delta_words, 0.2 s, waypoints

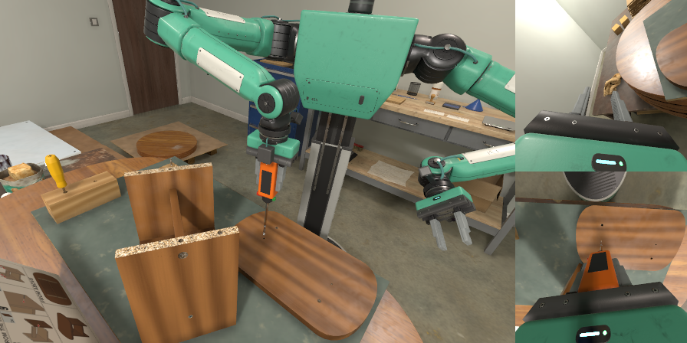R 52 367 546, 1 100 2, 89 0 -46, 42. L 465 420 427, -20 29 -93, -51 78 36, 40. Base. Camera 772, 3 53 85, 100 -6 0

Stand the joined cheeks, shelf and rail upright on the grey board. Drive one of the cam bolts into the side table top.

R right 1 down 3 away 1 close 10 L right 0 tipaway 0 B500500500
